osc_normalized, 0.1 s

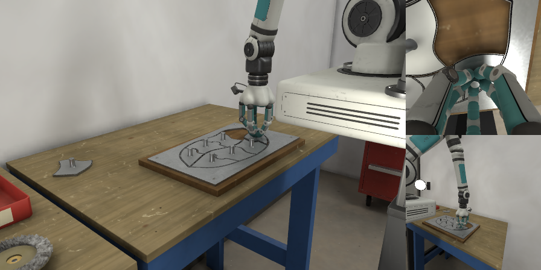R 404 -86 45, -1 0 -100, -89 -46 1, 9, tips 0 -11 147, 13 -4 146, 8 12 147, -7 10 147, -10 -3 147. Base. Camera -162 757 380, 65 -69 -32, -73 -68 -1

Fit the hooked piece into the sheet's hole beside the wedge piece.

[-0.005, 0.004, -0.005, 0.000, 0.000, 0.000, 1.00, 0.000, 0.000, 0.000, 0.000, 0.000, 0.000, 0.000, 0.000, 0.000, 0.000, 0.000, 0.000, 0.000, 0.000, 0.000, 0.000, 0.000, 0.000]
